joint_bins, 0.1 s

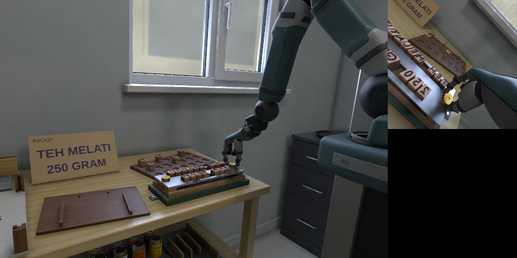R joints 88 32 137 -26 0, 94 -428 67, 0 1 -100, 4 -100 -1, 1, tips 1 36 124, 30 59 125, 7 44 70. Torso joints 626. Base. Camera 724 212 365, -56 -80 -20, -82 56 5

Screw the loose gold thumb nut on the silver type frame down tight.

128 128 128 128 128 0 128 128 128 128 128 128 128 128 128 128 128 128 128
